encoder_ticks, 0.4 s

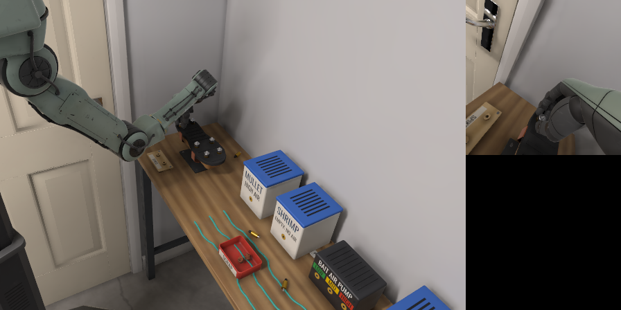R joints 2 32 77 35 -94 -63, 687 102 118, -1 0 -100, 37 93 0, 10, tips 19 41 148, 31 70 150, 8 71 149, -13 49 73. Torso joints 749. Base. Camera -297 -788 1014, 66 43 -62, 60 -79 9
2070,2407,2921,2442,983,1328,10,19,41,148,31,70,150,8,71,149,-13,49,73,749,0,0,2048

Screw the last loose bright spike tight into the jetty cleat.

2023,2299,3099,2257,1114,1726,0,22,55,144,29,63,148,7,65,147,-13,50,69,749,0,0,2048
